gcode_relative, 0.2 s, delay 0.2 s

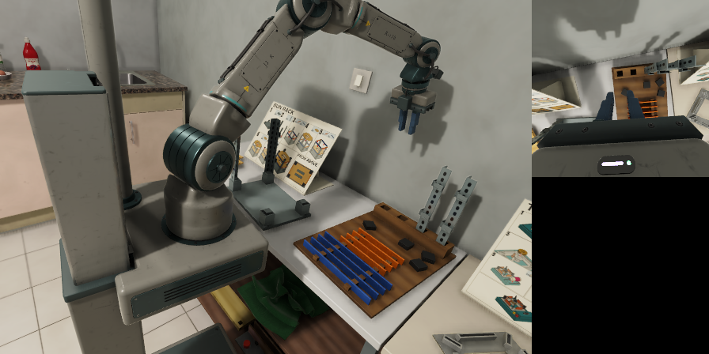R 709 -37 364, 28 0 -96, 1 -100 0, 24. Base. Camera -148 -513 604, 52 71 -47, 83 -54 11

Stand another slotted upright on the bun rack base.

G91 G1 X23.4 Y-40.0 Z-10.4 A0.0 B-0.2 C0.0 S23.5
